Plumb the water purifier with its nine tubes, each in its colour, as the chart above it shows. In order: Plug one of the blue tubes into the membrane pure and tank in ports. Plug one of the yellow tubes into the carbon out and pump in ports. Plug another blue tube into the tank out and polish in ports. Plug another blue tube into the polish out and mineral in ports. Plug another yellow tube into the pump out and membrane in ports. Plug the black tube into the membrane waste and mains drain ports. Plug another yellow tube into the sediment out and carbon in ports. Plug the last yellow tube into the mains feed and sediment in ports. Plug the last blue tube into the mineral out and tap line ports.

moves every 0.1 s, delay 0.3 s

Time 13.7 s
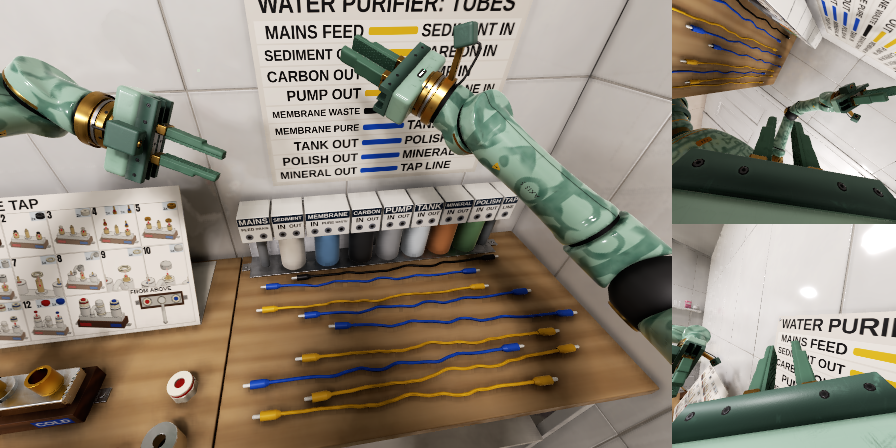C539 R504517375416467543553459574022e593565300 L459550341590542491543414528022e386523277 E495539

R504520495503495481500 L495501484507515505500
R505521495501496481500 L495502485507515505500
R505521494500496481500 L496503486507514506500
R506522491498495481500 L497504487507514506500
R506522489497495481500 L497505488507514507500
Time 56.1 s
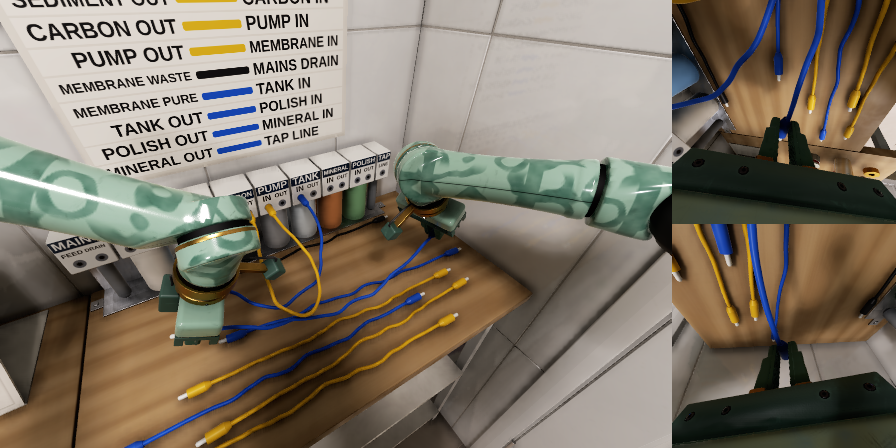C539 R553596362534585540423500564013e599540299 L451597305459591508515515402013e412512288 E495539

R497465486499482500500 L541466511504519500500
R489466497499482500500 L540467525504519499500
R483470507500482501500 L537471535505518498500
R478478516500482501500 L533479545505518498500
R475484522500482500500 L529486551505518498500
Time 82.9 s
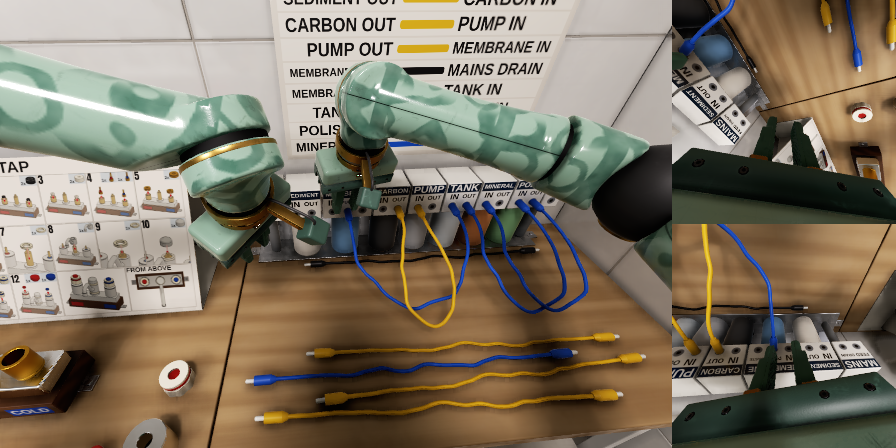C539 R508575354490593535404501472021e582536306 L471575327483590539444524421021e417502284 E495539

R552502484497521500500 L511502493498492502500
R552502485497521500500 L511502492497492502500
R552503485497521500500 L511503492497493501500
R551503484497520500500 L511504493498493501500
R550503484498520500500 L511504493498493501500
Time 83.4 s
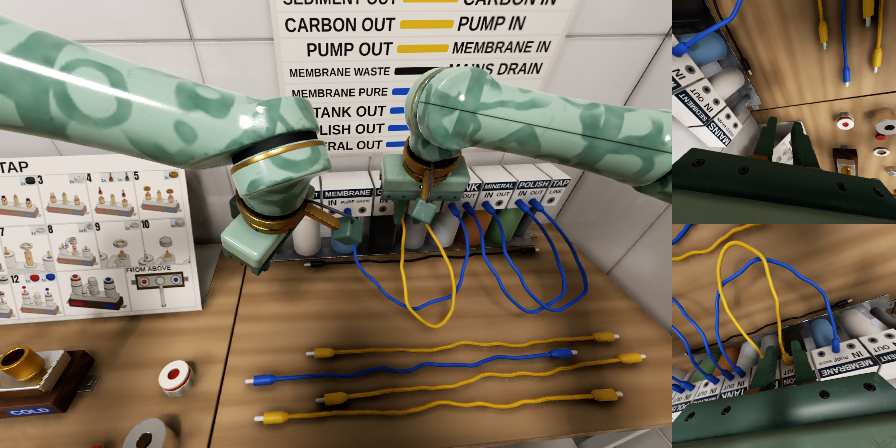C539 R534576347502594533400500508021e602532297 L477576324475591533455519413021e426501287 E495539

R550504484498521500500 L511505493498493501500
R549506484497521500500 L511506493497493501500
R548506484497521500500 L511507493497492501500
R548507485498520500500 L511507493498492501500
R547508485498520501500 L510508493498493501500
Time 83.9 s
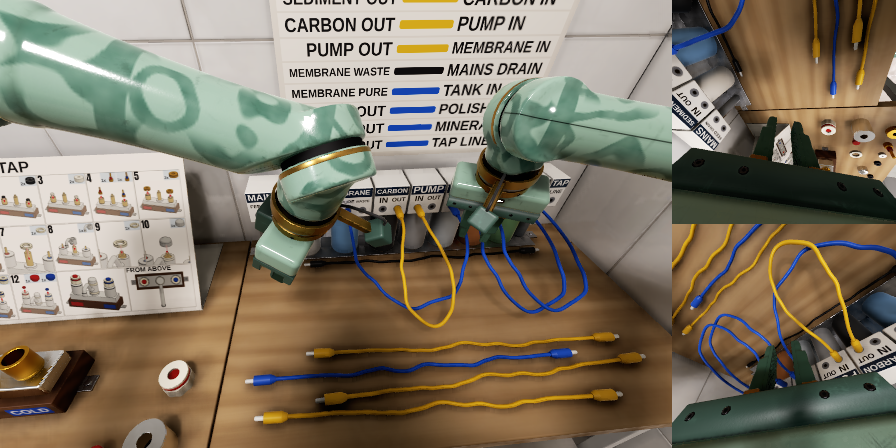C539 R561578339512595528410499543021e617532284 L483579321469592526466515407021e435503289 E495539

R546509485498521501500 L510509493497493501500
R545510485498521501500 L510511493497493501500
R544511486499520501500 L510512494497492501500
R542513486499520501500 L510514493498492500500
R541515486499520501500 L510516493498493500500
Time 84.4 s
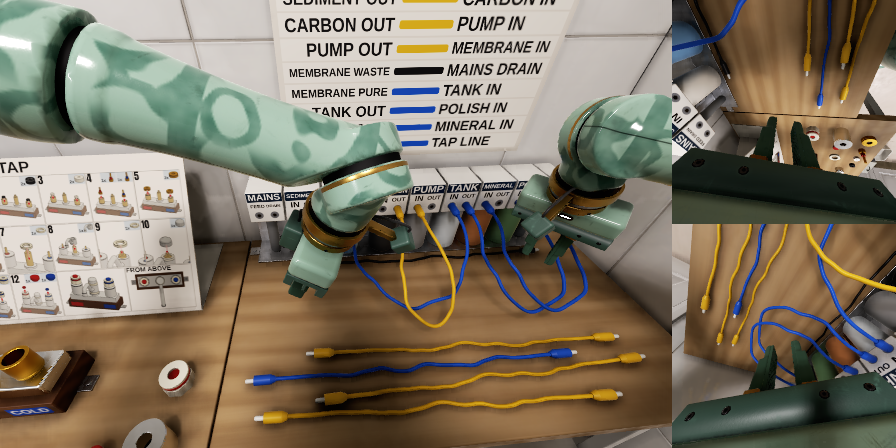C539 R585583332519596518431500573021e628535270 L488583317465592516479509403021e443507291 E495539

R539518487499520501500 L509519494497493500500
R538520487499520501500 L509521494497493501500
R535525488499520501500 L508526494497493500500
R531528489499520501500 L507531495498493500500
R523531492500517501500 L505533496498493500500
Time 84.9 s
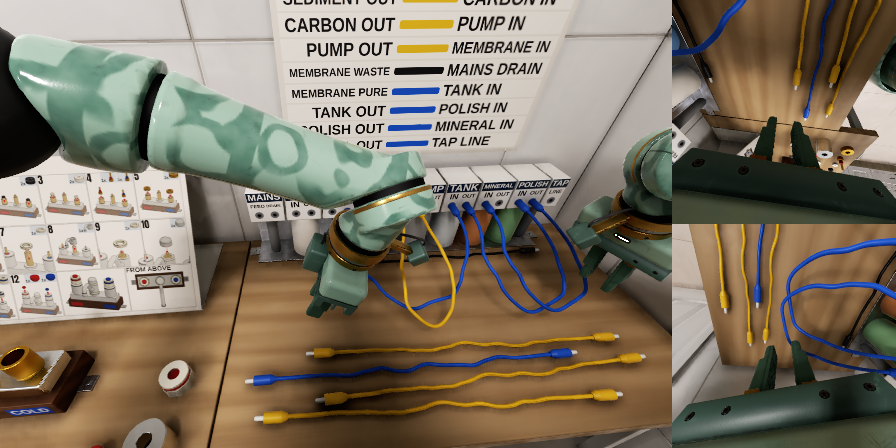C539 R607591326521597509462499592021e635539257 L493592314462592507493504400021e450514294 E495539

R516530494500514501500 L504532497498495500500
R508522496500509500500 L502524498499497500500
R503514498500505500500 L501516499
R500507500 L500508499500499499500
R500503500501501500500 L500503499
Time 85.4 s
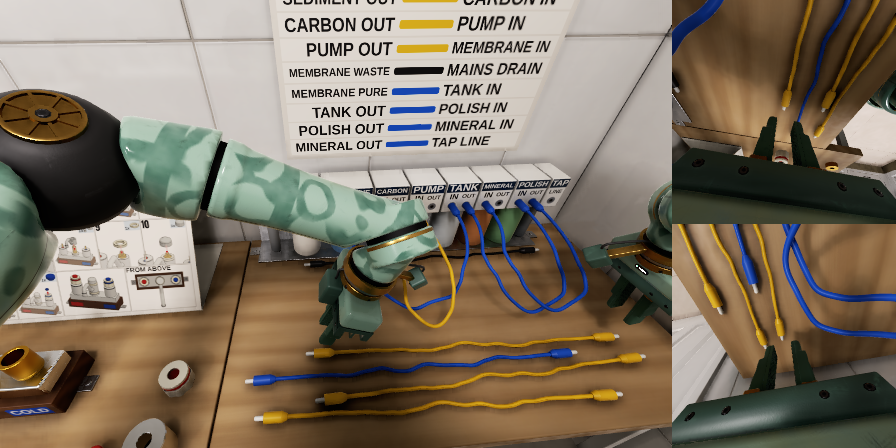C539 R619606321520598502491500600021e636542253 L496608312461592499504500400021e455526297 E495539

L500500500
R500499499500500500500
hold
hold
hold
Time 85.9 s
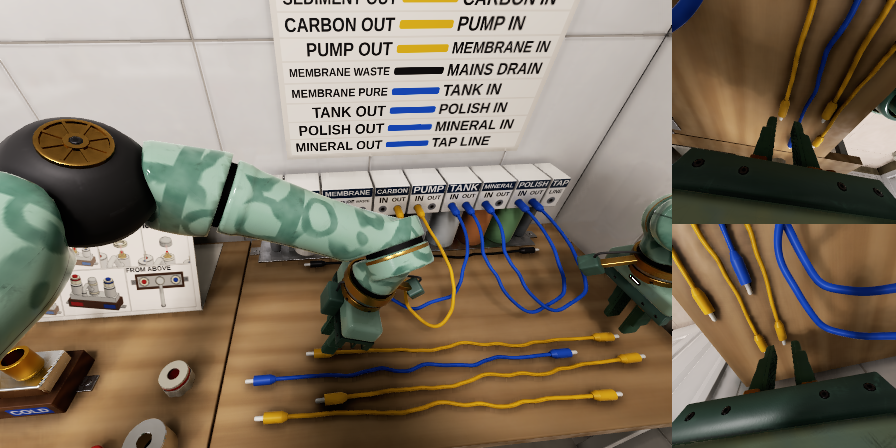C539 R620609321520598502495500600021e636543253 L497611312462592498505500400021e454528297 E495539

hold
R496509499 L500508500
R494518498500499500500 L500518500
R496524498 L499524500500499501500
R499523499500499500500 L496522500
R501518499 L495516500500500500500
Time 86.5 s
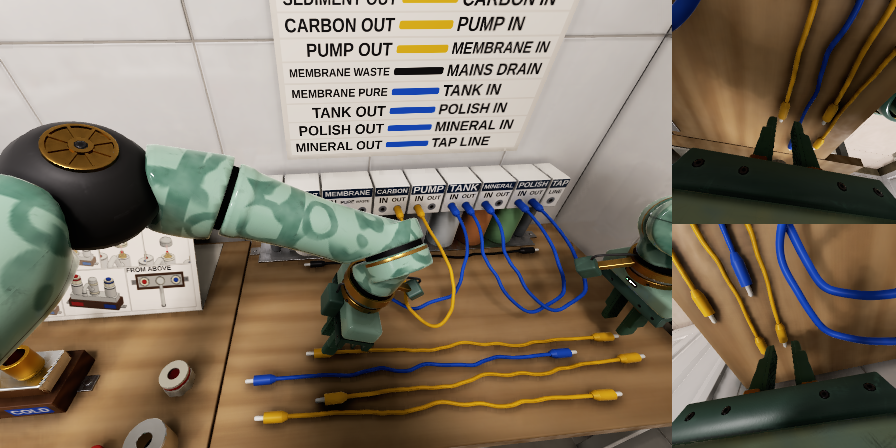C539 R618613321520598501494500600021e636543254 L497615312462592498505500400021e455531297 E495539

R501511499 L496510500
R501505500 L497505499
L499502499
R500500500
R499500499 L500501499
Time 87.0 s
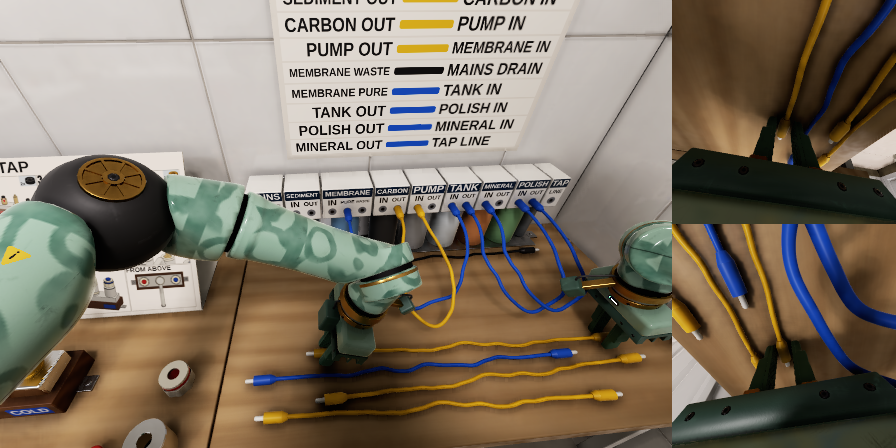C539 R619621321520598501493500600021e635545256 L495622312461592498505500400021e455536298 E495539

R499500499500500500479 L500501499500500500479
hold
hold
hold
hold
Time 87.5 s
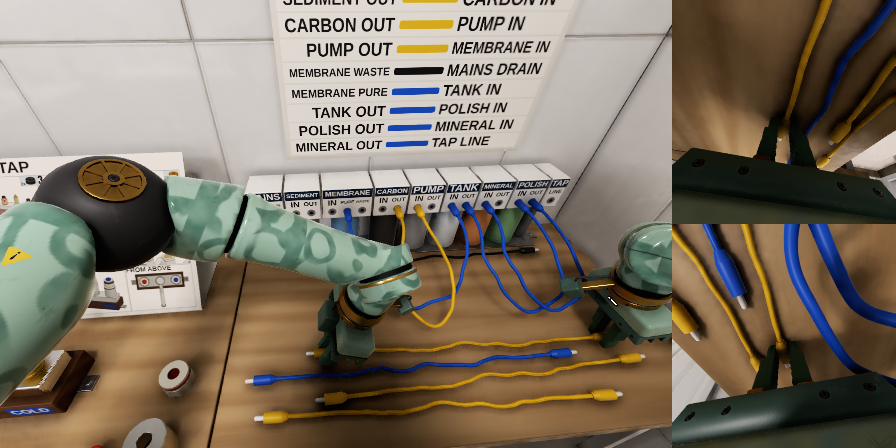C539 R618621321520598501493500600013e635545256 L495622312461592498506500400013e455536298 E495539

hold
R499488500500498500500 L501488500500502500500
R497474499500495500500 L502473499500505500500
R495460496500490501500 L503457496500509500500
R494455492500486501500 L503451492500513500500
R495460489500483500500 L503458489500516500500
R496470487499482500500 L503469487500518500500
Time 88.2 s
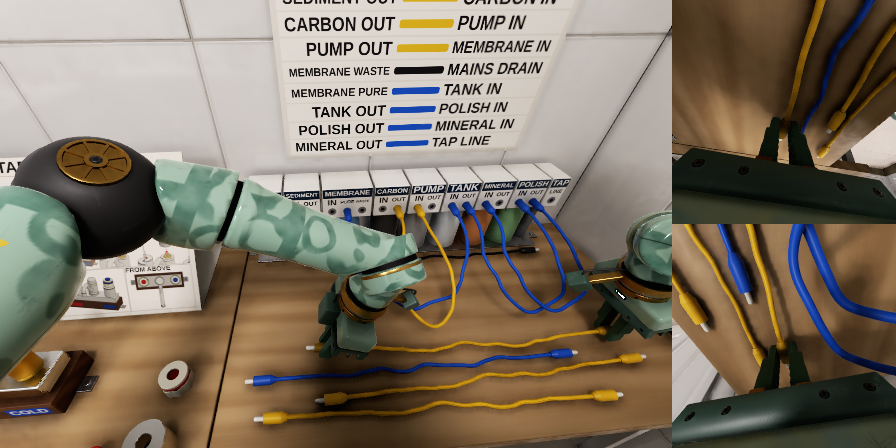C539 R617612320519598503486499599013e636544252 L496613312461592501498500400013e454528297 E495539

R494479486499481500500 L503478486500519501500
R491482486499480500500 L503481487500519501500e497486496
R486479487500480500500 L503480488500519500500e496484494
R479474490500481501500 L503475490500519500500e494479492
R471469492500482501500 L503469494500518500500
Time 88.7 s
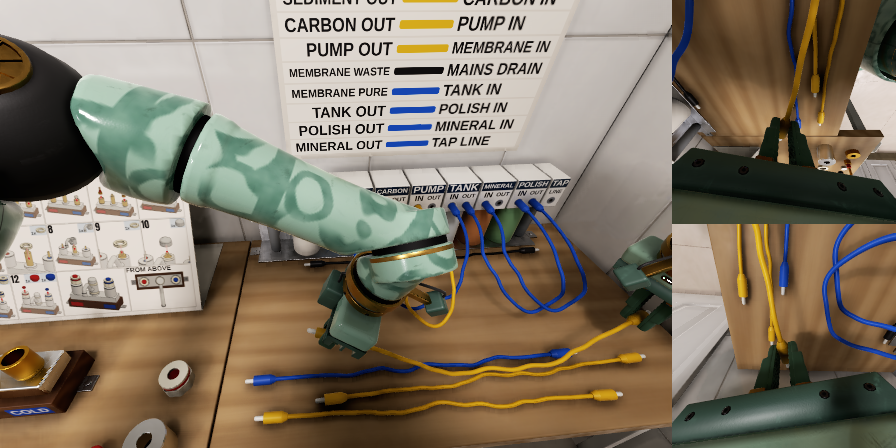C539 R614597314518598509454500589013e638542243 L498597306463592513467500406013e452515294 E495539

R464465496499482500500 L504465499499517500500
R457466504499481500500 L503466508499517500500
R454471514499481501500e491485539 L502471516500517500500
R453479524500482501500e486483545 L502480525501518500500
R454485530500482500500e481484548 L502487532501518500500
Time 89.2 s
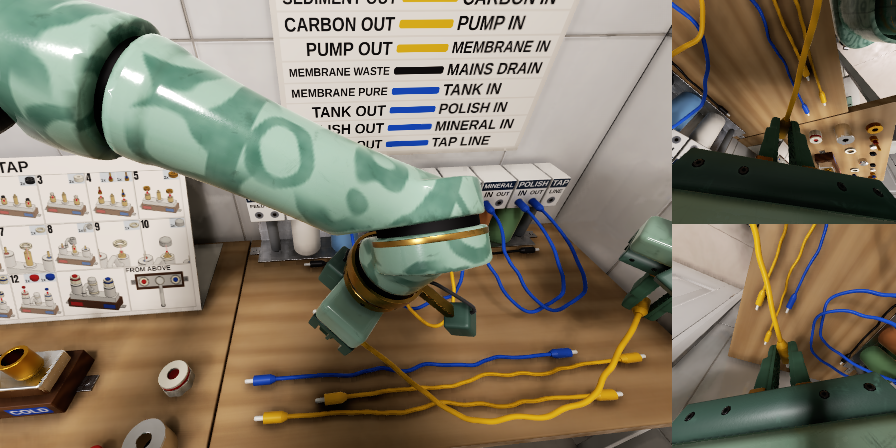C539 R599581311514598515427500569013e637540247 L499581304470592524438500421013e449503289 E495539

R456492535500482500500e478488547 L501494537500518500500
R458495538501483501500 L500497540500517500500
R460499540501483501500 L499501541501516500500
R461502541501483501500 L500504541501516500500
R462507543501483501500 L500508543501517500500
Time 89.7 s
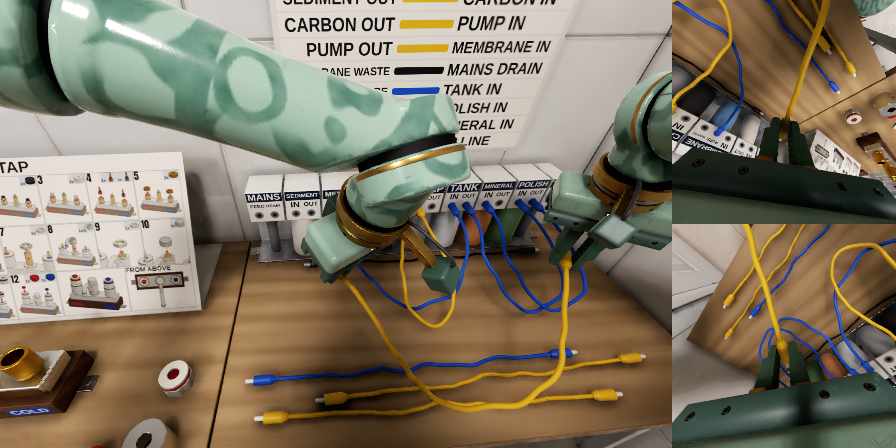C539 R576574327509598517409501542013e627533271 L500575321478592532417499445013e445501288 E495539

R464510544502483501500 L500511544501517499500
R467516544502483500500 L499517544501517499500
R472520542502483500500 L499521542501517500500
R480524536501485501500 L499524536501515500500
R488523529501488501500 L500524528500512500500
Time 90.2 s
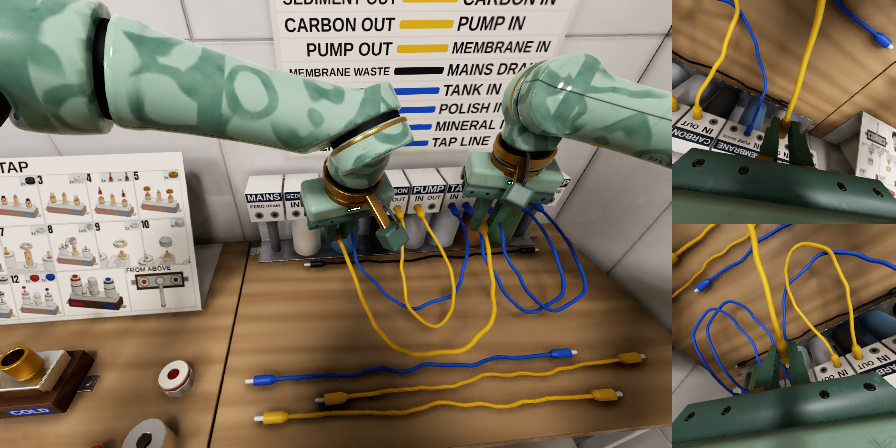C539 R556578348503598519401501512013e610535291 L500580343489592537404500472013e443510293 E495539

R494519519502492500500 L500519518500508499500
R498512511502495500500 L500512510501505499500
R500507505 L500506504
R500502502500499500500 L501502501500501500500
L501501500
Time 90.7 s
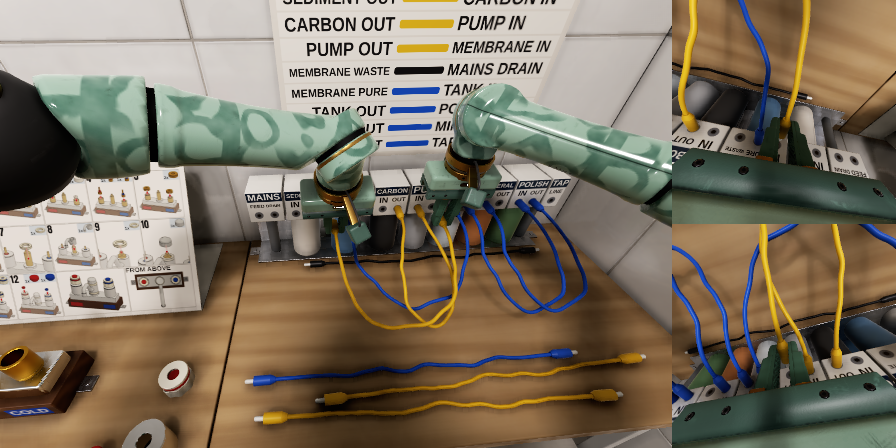C539 R550588362499598520400500493013e601543298 L500590357497592539400500491013e443520296 E495539

hold
hold
hold
R502500506499499500500 L499499506499501500500
R502500513499498499500 L499499513498501501500
R501500515 L499500516
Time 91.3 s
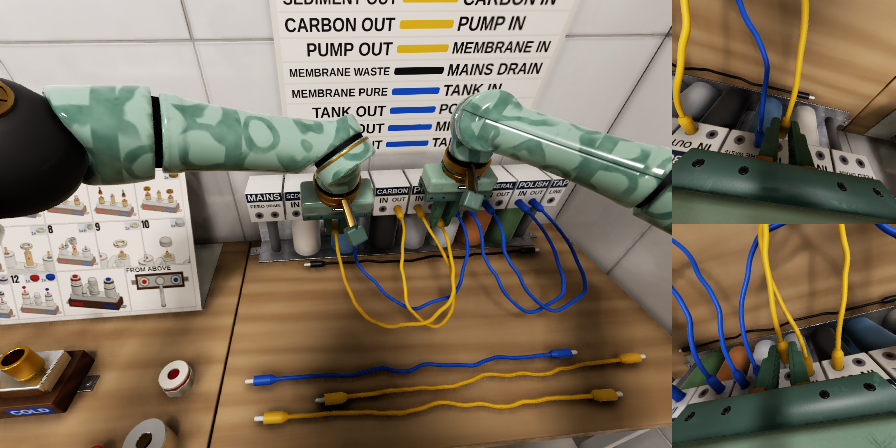C539 R549589362499598520400500492013e600543298 L500591357497592539400500492013e444521297 E495539

R500499513 L499499514
R499498512 L499499512501500500500
R498499513501500500500 L498499513502500500500
R499500515502500500500 L498501516
R499500514 L499501514502500500500
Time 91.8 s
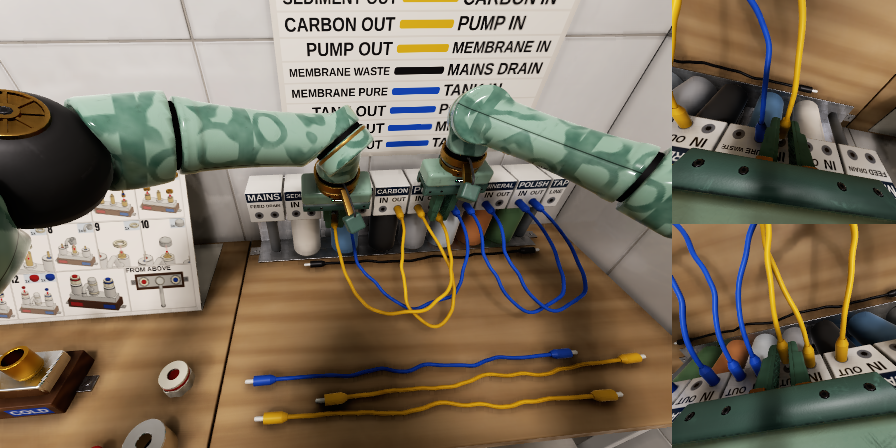C539 R550589369499598518400501490013e595544301 L500591363496593536400499493013e448524297 E495539

L500501512
hold
R500499503 L501501503
R500499498 L501501498501501500500
R500499497 L501501497
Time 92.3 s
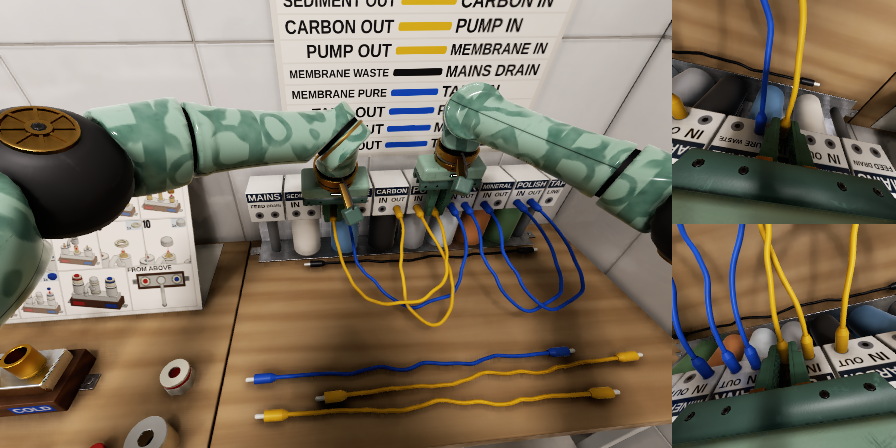C539 R549589373499598518401501490013e592544304 L499591368496593537400499492013e450527299 E495539

hold
hold
R500499498499500500510 L500501498499500499510
R500499498499500500508 L501501498499500499508
hold
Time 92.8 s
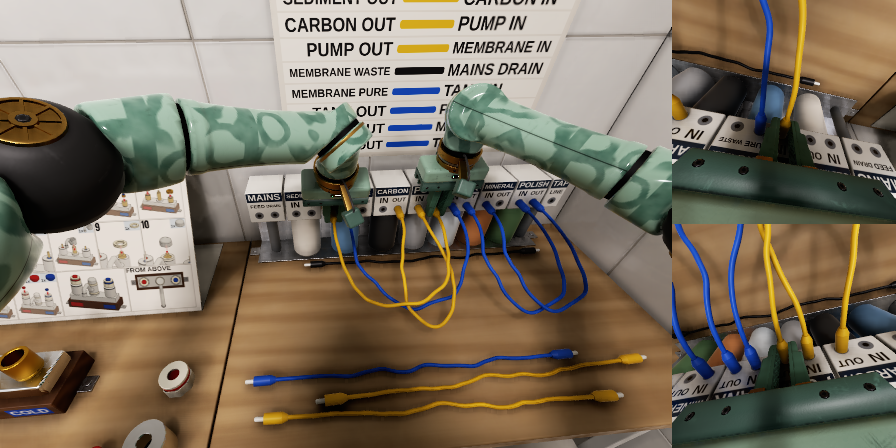C539 R550589371499598520400501490013e594544302 L499591366496592538400499492013e449525297 E495539

hold
R500498499 L500497499
R500490498 L500486494500499500500
R500482496 L500475488499496499500
R500477495 L499470484497491497500
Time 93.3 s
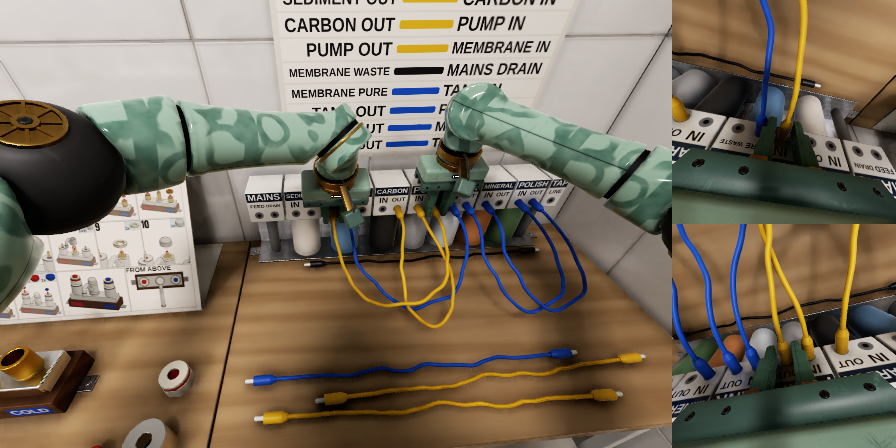C539 R550589371499598519400501490021e594544302 L499591366497593537400499492021e449525297 E495539

R500478495500500501500 L498473483496485496500
R503483495500502501500 L497481486495482495500
R506487495499504501497 L497489489495482494497
R507490495499505501500 L496493491495482494500
R508491495499506501500 L495495492496482494500
